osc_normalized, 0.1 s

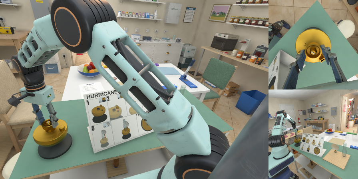R 449 423 167, 0 0 -100, 46 89 0, 54. Base. Camera -82 209 635, 81 -29 -51, -29 -95 8

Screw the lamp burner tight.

[0.000, 0.000, 0.000, -0.003, -0.004, -0.326, 0.36, 0.000, 0.000, 0.000]
